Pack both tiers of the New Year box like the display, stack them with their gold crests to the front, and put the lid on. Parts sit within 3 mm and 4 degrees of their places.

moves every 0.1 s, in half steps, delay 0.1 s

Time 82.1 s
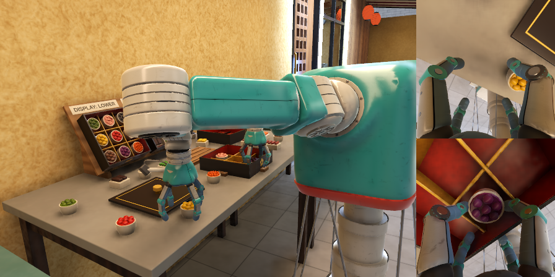C514 R540597524500600499583500444062t500460623i542500623m500535623r465500623e594530570 L479591425500600500434500575088t500551623i551500623m500449623r449500623e480515356

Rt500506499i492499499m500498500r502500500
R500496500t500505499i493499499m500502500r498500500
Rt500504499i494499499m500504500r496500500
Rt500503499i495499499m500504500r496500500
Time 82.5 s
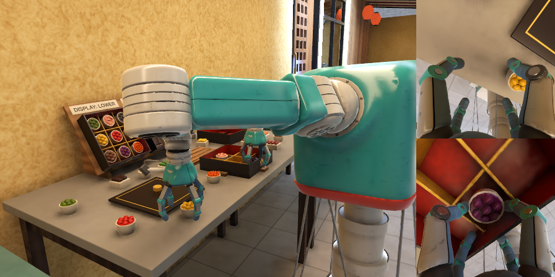C514 R540597524500600499583500444059t500460623i542500623m500533622r467500622e594530570 L479591425500600500434500575088t500551623i551500623m500449623r449500623e480515356

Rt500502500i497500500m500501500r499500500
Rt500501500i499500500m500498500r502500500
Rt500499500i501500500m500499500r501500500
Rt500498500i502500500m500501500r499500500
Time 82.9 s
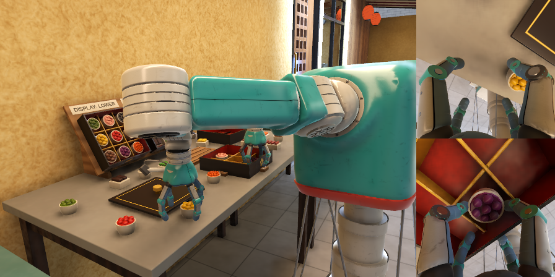C514 R540597524500600499583500444062t500459623i543500623m500534622r466500622e594530570 L479591425500600500434500575088t500551623i551500623m500449623r449500623e480515356

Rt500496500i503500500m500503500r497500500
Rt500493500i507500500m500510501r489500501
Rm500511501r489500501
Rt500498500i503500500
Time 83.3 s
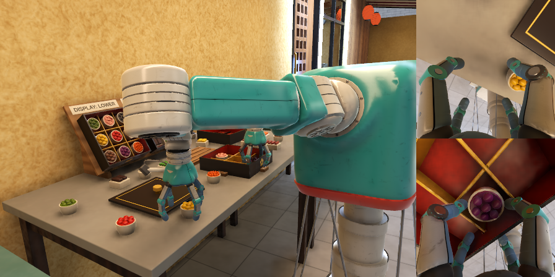C514 R540597524500600499583500444072t500454623i547500623m500539623r461500623e594530570 L479591425500600500434500575088t500551623i551500623m500449623r449500623e480515356

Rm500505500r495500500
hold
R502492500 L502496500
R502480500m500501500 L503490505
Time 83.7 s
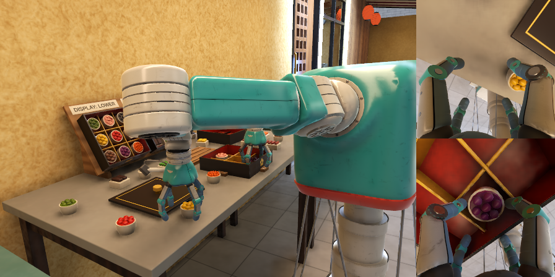C514 R540597524500600499583500444079t500453623i547500623m500546623r454500623e594530570 L479591425500600500434500575088t500551623i551500623m500449623r449500623e480515356

R502466498 L508486510
R500458498i499500500 L513490517
R502454502i498500500 L521496529
R505454507 L530498543
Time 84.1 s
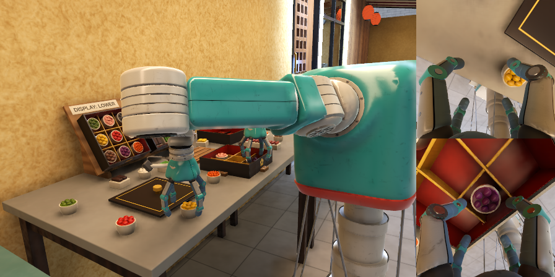C514 R540589524500600499583500444079t500453623i548500623m500546623r454500623e595527571 L481589428500600500434500575088t500551623i551500623m500449623r449500623e479516358

R511460517500502500500 L536496552e474520556
R515472528500506500500e524480513 L534496552e472518556
R519486537498506500500e533484517 L528500541e481516543
R520494543500506500500 L516506522
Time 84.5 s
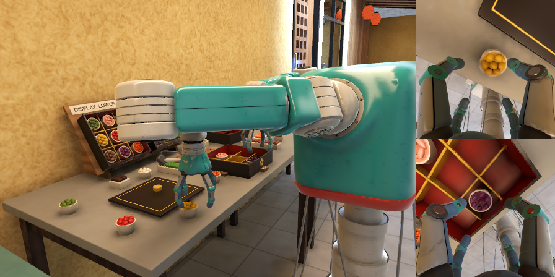C514 R542582529500600499581500442079t500453623i547500623m500546623r454500623e598522573 L488589439500600500434500575088t500551623i551500623m500449623r449500623e474520368

R527498557500508500500 L509510508
R536498581500512500500
R546498601500516498500
R552498613500518498500
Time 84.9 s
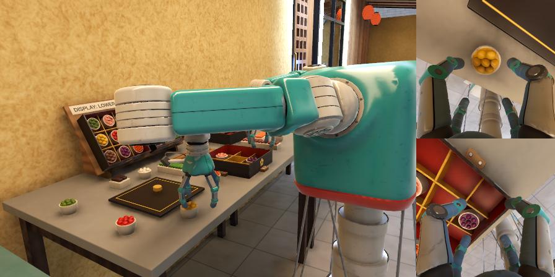C514 R549583545500600499577500436079t500453623i547500623m500546623r454500623e610521578 L490591441500600500434500575088t500551623i551500623m500449623r449500623e473522372

R550498612500516500500
R546498601500514500500
R538498581502512500500
R525498556502510500500e532488503
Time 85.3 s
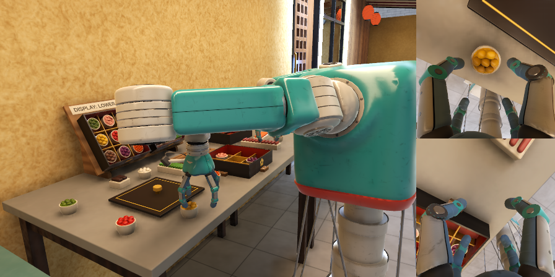C514 R560583568500600499568499427079t500453623i547500623m500546623r454500623e628519581 L490591441500600500434500575088t500551623i551500623m500449623r449500623e473522372

R519498545500508500500
R521496547500506500500
R528496561500508500500 L502498500
R538496583500512500500
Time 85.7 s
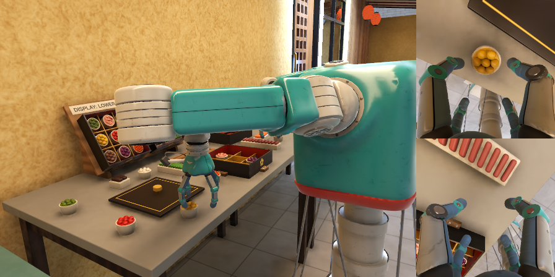C514 R564583580500600499564499423079t500453623i547500623m500546623r454500623e635518582 L490591441500600500434500575088t500551623i551500623m500449623r449500623e473522372

R546498603500516500500
R551498617500518500500
R551498617500518500500
R550498612500518500500e507498497
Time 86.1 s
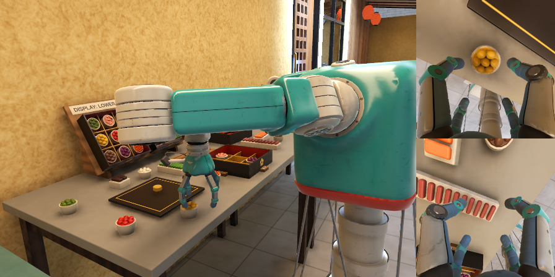C514 R575583603500600499554499416079t500453623i547500623m500546623r454500623e642518581 L490591441500600500434500575088t500551623i551500623m500449623r449500623e473522372

R543508597502514500500
R530526572502510500500
R520538543502506500500
R508534520
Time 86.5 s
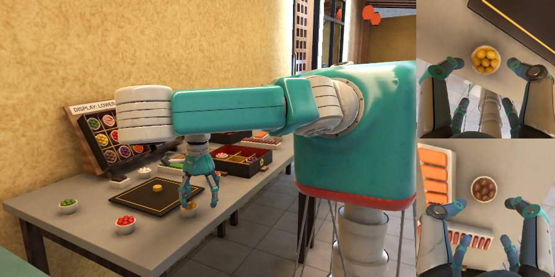C514 R583587622500600499545499411079t500453623i547500623m500546623r454500623e641520582 L490591441500600500434500575088t500551623i551500623m500449623r449500623e473522372

R503524505
R502510500500502500500
hold
R500496498
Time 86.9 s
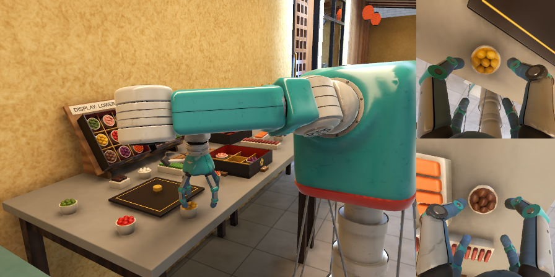C514 R584592624500600499544499410079t500453623i547500623m500546623r454500623e640523582 L490591441500600500434500575088t500551623i551500623m500449623r449500623e473522372

hold
L500504498
L500514498
L500524498
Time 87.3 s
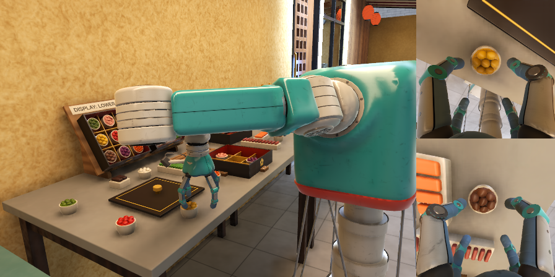C514 R584592624500600499544499410079t500453623i547500623m500546623r454500623e640523582 L489592441500600500434500575088t500551623i551500623m500449623r449500623e473522372

L502526500
L502522498
hold
hold
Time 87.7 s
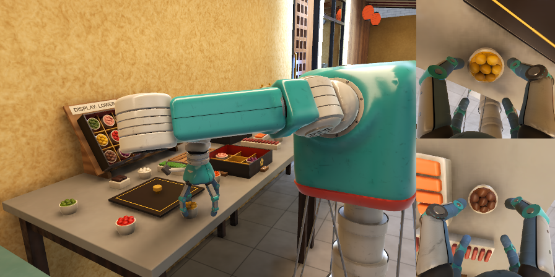C514 R584592624500600499544499410079t500453623i547500623m500546623r454500623e640523582 L490597441500600500434500575088t500551623i551500623m500449623r449500623e472526373

hold
Lt500491500i492500500m500508500r508500500
Lt500496500i495500500m500505500r505500500
Lt500485499i479500498m500521498r521500498
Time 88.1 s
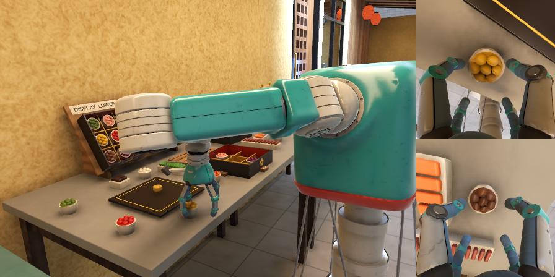C514 R584592624500600499544499410079t500453623i547500623m500546623r454500623e640523582 L490597441500600500434500575081t500547623i548500623m500452623r452500623e472526373

Lt500497500i495500500m500505500r505500500
Lt500496500i499500500m500504500r504500500
Lt500491498i487500498m500510498r510500498
Lt500481495i472500492m500524493r524500493
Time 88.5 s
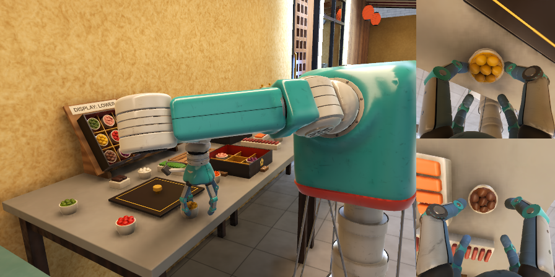C514 R584592624500600499544499410079t500453623i547500623m500546623r454500623e640523582 L490597441500600500434500575068t500543623i542500623m500461623r461500623e472526373

Lt500478494i466500489m500529490r529500490
L500494500t500483496i475500492m500514495r514500495
L500486500t500489498i483500496m500496502r496500502
L502474500t500493499i489500498m500485506r485500506
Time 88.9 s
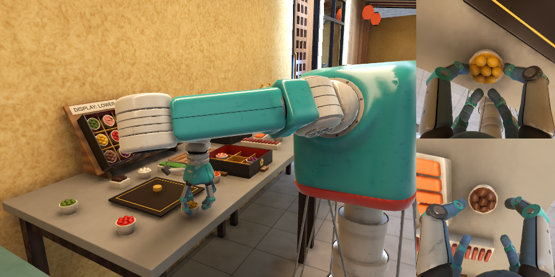C514 R584592624500600499544499410079t500453623i547500623m500546623r454500623e640523582 L489597441500600500434500575041t500541623i539500623m500486615r486500615e472526373

L504458503t500495500i492500499m500483506r483500506
L505442515500508500500t500496500i495500500m500487504r487500504
L511432535500518500500t500497500i497500500m500490502r490500502
L518440551500524500500t500498500i498500500m500493501r493500501
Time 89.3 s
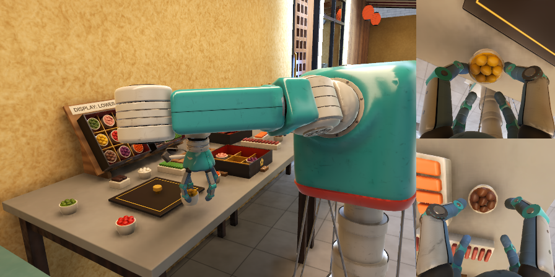C514 R584592624500600499544500410079t500453623i547500623m500546623r454500623e640523582 L490587444500600500437500578060t500542623i540500623m500469622r469500622e472522373

L520460559500528500500i498500499m500494500r494500500
L519478557500526500500t500497499i496500499m500498500r498500500
L515490544500520500500t500494499i491501498m500504499r504500499e493502552
L514496540500520500500t500490498i486501497m500511498r511500498e496500548
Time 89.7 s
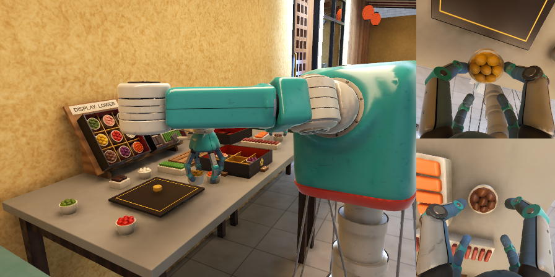C514 R584592624500600499544499410079t500453623i547500623m500546623r454500623e640523582 L494580456500600500454500589066t500543623i541500623m500463623r463500623e470521387

L518498553502526500500t500487498i482501496m500514497r514500497
L524498572502534500500t500489498i485501497m500508498r508500498
L530496592500544500500t500493499i490501499m500499500r499500500
L536498603500550500500t500495500i493501500m500493502r493500502
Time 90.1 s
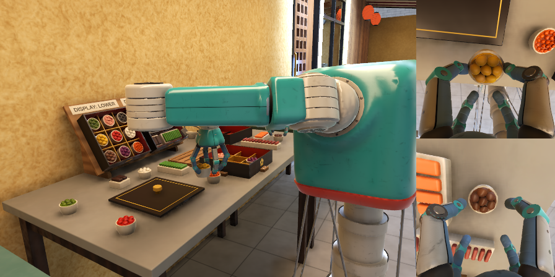C514 R584592624500600499544499410079t500453623i547500623m500546623r454500623e640523582 L499580470500600500475500597053t500541623i539500623m500475620r475500620e469522400

L537498610502552500500t500497499i496501499m500491502r491500502
L537498610502552500500t500498500i497501500m500492502r492500502
L537496610502552500500t500499500i498501500m500493501r493500501
L535496607502552500500t500498500i497501500m500496501r496500501
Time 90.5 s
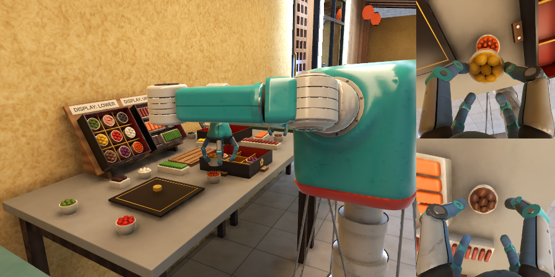C514 R584592624500600499544500410079t500453623i547500623m500546623r454500623e640523582 L507580494501600500515500599063t500543623i540500623m500466622r466500622e475524425

L534496603502552500500t500494499i493501498m500502499r502500499
L530504590502544500500t500490498i487501497m500509498r509500498
L522516570502534500500t500488498i483501496m500513497r513500497
L515522544502522502500t500490498i486501497m500508498r508500498
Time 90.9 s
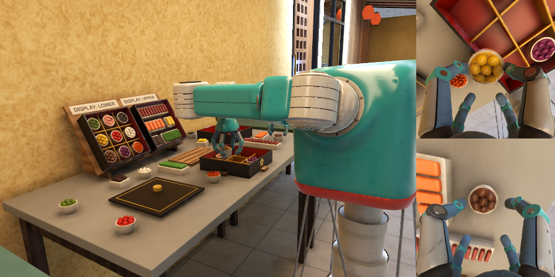C514 R584592624500600499544500410079t500453623i547500623m500546623r454500623e640523582 L514581516501600499549500587060t500542623i539500623m500468622r468500622e487525446

L508524520502510502500t500493499i491501499m500500501r500500501
L503518505502504500500t500496500i494501500m500494502r494500502
L500508500t500497500i496502500m500491502r491500502
Lt500498500i497501500m500492501r492500501
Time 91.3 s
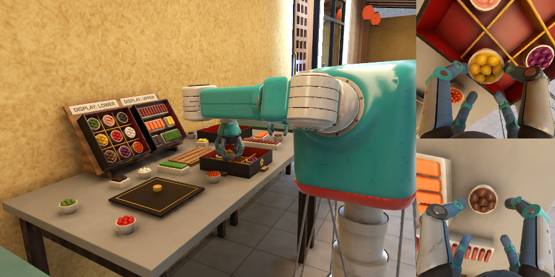C514 R584592624500600499544499410079t500453623i547500623m500546623r454500623e640523582 L515586520500600500555500583058t500542623i540500623m500470622r470500622e492528451

Lt500498500i498501500m500493501r493500501
Li498502499m500496500r496500500
R498502500t500496500i504500500m500505500r495500500 L500500498t500494499i493502498m500503499r503500499
R496514499 L501508496500498500500t500491498i487502497m500509498r509500498
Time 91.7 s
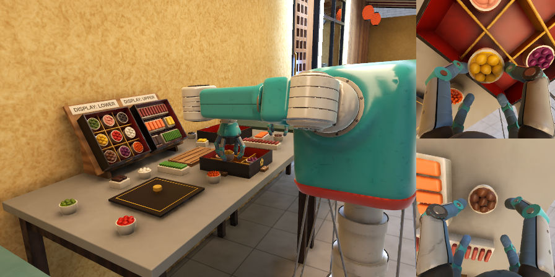C514 R584592624500600499544499410080t500453623i547500623m500546623r454500623e640523582 L515586520500600500555500583066t500543623i541500623m500463623r463500623e492528451

R496524499 L503516496t500488498i483502497m500513497r513500497
R496528499 L502522498t500490498i486502497m500508498r508500498
R500522500 L502526498t500493499i490502498m500500501r500500501
L503526496t500496500i494502500m500494502r494500502
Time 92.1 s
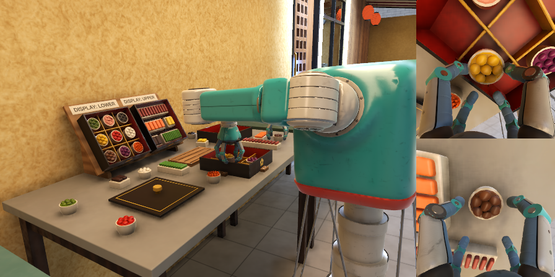C514 R583598624500600499544499410088t500449623i551500624m500551623r449500623e638525582 L515591520500600500555500584054t500542623i539500622m500474620r474500620e492530451

L501522494500500500500t500497500i497502500m500491502r491500502
R500496498 L501516494t500498500i498502500m500492501r492500501
L501510496t500498500i499502500m500493501r493500501
Li498502500
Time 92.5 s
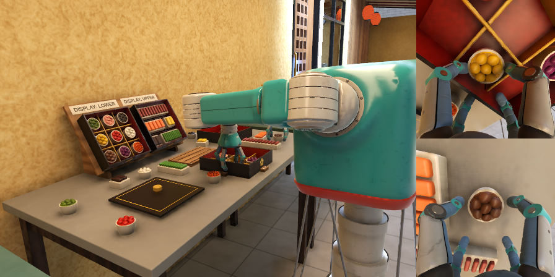C514 R583598624500600499544499410088t500449623i551500624m500551623r449500623e638526582 L515596519500600500555500584064t500543623i540500623m500465622r465500622e492533451

Lt500495499i493502499m500502500r502500500
Lt500491499i487502498m500509498r509500498
Lt500488498i483502497m500513497r513500497
Rt500508500i493500500m500493500r508500500 L502498500t500494499i491501499m500505499r505500499
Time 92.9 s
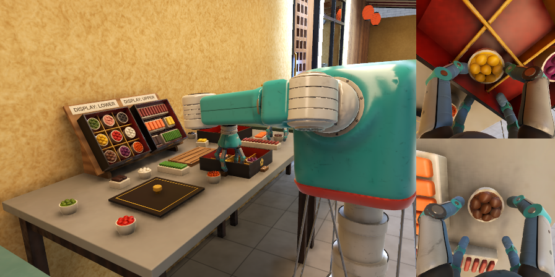C514 R583598624500600499544499410088t500449623i551500624m500551623r449500623e638526582 L515596519500600500555500584060t500542623i539500623m500468622r468500622e492533451

Rt500512500i489500500m500488500r512500500 Lt500501500i501500500m500494501r494500501
Rt500507500i493500500m500493500r507500500 Lt500502500i503500500m500489502r489500502
Rt500508498i487500498m500487498r513500498 Lt500503500i504500500m500489502r489500502
Rt500521494i470500491m500470491r530500491 Lt500504500i505500500m500492501r492500501
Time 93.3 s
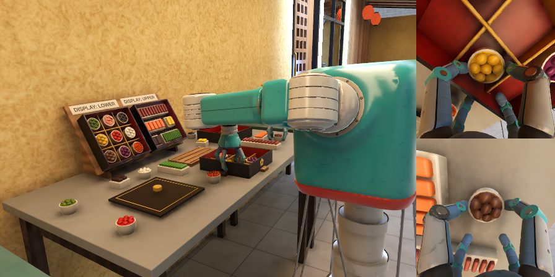C514 R583598624500600499544499410071t500458624i543500624m500542623r458500623e638526582 L515596519500600500555500584065t500544623i541500623m500465622r465500622e492533451

Rt500532488i456500480m500457480r543500480 Lt500505500i506500500m500490500r490500500
Rt500527491i463500485m500470487r530500487 Lt500503500i504500500m500492500r492500500
Rt500519495i473500492m500497500r503500500 Lt500499500
R502494498t500511498i482500496m500519511r481500511 L500492498t500499500
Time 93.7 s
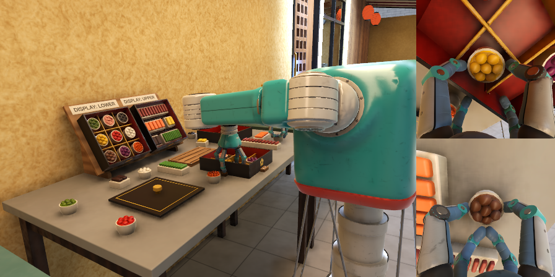C514 R583598624500600499544499410032t500461622i540500622m500507610r493500610e638526582 L515596519500600500555500584079t500548623i546500623m500455623r455500623e492533451

R502484498t500507499i488500498m500523510r477500511 L500480498t500499500
R500470498t500504500i492500499m500520507r480500507 L500466498
R497452493500498500500t500503500i495500500m500514503r486500503 L502458498
R494438480500496500500t500502500i498500500m500510502r490500502 L502454498
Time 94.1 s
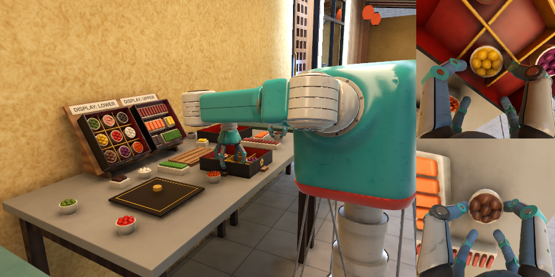C514 R582594624500600499544499410056t500459623i541500623m500529622r471500622e638525582 L515591519500600500555500584080t500547623i546500623m500454623r454500623e492531451

R484430458500494500500t500501500i499500500m500508501r492500501 L500450498
R477440442500494500500i500499500m500506501r494500501 L496444489
R476462440500492500500i498499500m500504500r496500500 L491430474
R478482447500492500500t500504499i493499499m500498499r503500499 L488430459
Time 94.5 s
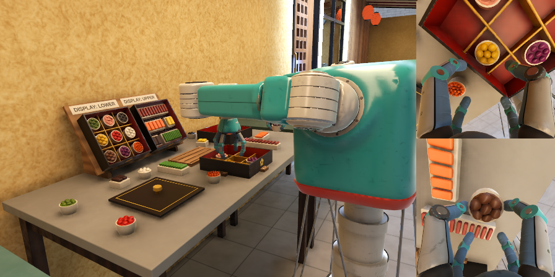C514 R578582615500600500548500412066t500459623i543500623m500538623r462500623e641519582 L515580518500600500555500584080t500547623i546500623m500454623r454500623e490525450

R483492456500494500500t500508498i487499498m500491498r509500498 L483448443
R481496453500494500500t500512498i482499497m500486497r514500497e494490499 L482470441
R473498435500492500500t500510498i485499497m500490498r509500498 L485488454
R464498415500490500500t500506499i490499498m500499500r501500500 L486494458
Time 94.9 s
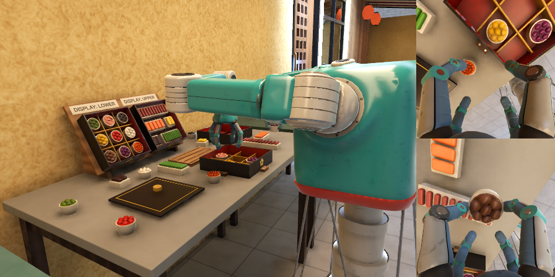C514 R573581603500600500553500415056t500460623i541500623m500530621r471500621e641517581 L511571506500600500555500584080t500547623i546500623m500454623r454500623e483520440

R455498399500488500500t500504499i494499499m500506501r494500501 L482496447
R453496392500486500500t500502500i497499500m500509502r491500502 L475498423
R453496392500486500500t500501500i498499500m500509502r491500502 L465498401
R460496406500488500500t500501500i499499500m500508501r493500501 L462498388
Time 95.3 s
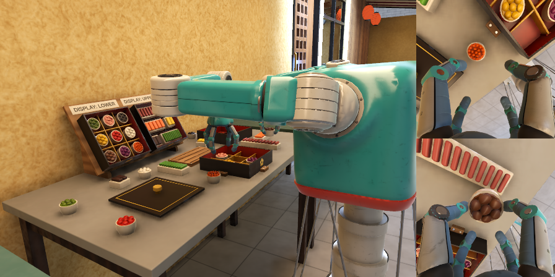C514 R563581581500600500561500421061t500459623i542500623m500534622r467500622e636517582 L506571492500600500555500584080t500547623i546500623m500454623r454500623e476520429

R470496428500490500500i498499499m500504500r496500500e459498500 L462498386
R476496446500492500500t500505499i493499499m500497499r503500499 L468500399
R482498458500494500500t500509498i487499498m500490498r510500498 L475508421
R479500451500494500500t500514497i481499496m500484496r516500496 L484518448
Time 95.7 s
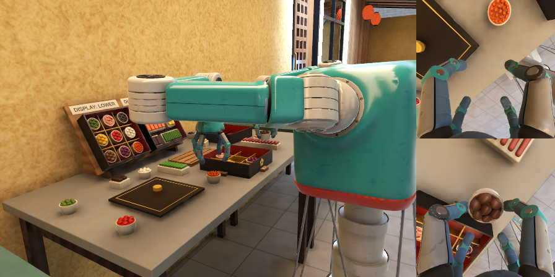C514 R557580566500600500566500425064t500459623i542500623m500537622r464500622e627517581 L497571469500600500555500584080t500547623i546500623m500454623r454500623e470519404

R467498430500492500500t500511498i484499497m500489498r510500498 L491522474
R459496410500488500500t500507499i489498498m500499500r501500500 L498518489
R454496397500486500500t500504499i493498499m500508502r492500502 L500508498
R451496390500486500500t500502500i496498500m500511503r490500503
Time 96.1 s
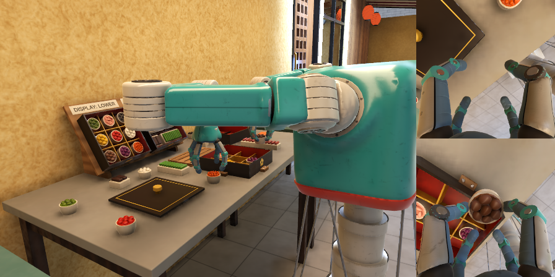C514 R549581550500600500572499430053t500460623i541500623m500527620r474500620e616519580 L495576464500600500555500584080t500547623i546500623m500454623r454500623e469521396

R450498388500486500500t500501500i498498500m500510502r490500502e408502463
R451498390500486502500t500501500i499498500m500508501r492500501 L500498498
R453498392500486502500t500501500i499498500
R459502404500486500500t500505499i494498499m500498499r502500499
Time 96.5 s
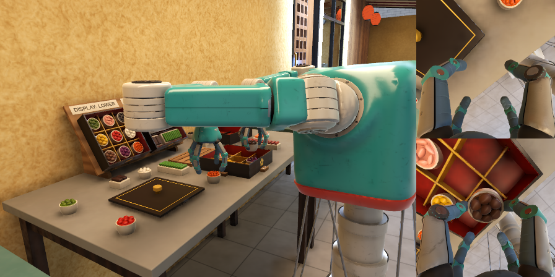C514 R537581525500600499579499439066t500458623i542500623m500538623r463500623e596520571 L495576464500600500555500584080t500547623i546500623m500454623r454500623e469521397

R467512424500490500500t500509499i488498498m500491499r509500499
R478522448500494500500t500514497i480498495m500483496r516500496
R491526476t500512498i482498496m500487497r513500497
R497522493t500508499i487498498m500497500r503500500
